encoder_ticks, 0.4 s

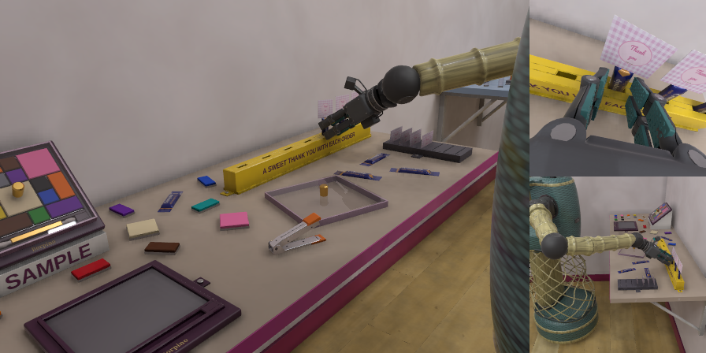R joints 89 49 78 111 -148 -43 69, 864 -116 76, 77 32 -55, 38 -92 1, 37. Torso joints 566. Base. Camera -159 508 388, 87 -35 -35, -40 -92 -5
3066,2604,2934,3313,366,1559,2829,37,566,0,0,2048

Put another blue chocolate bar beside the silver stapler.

3141,2625,2906,3373,531,1503,2739,41,561,0,0,2048
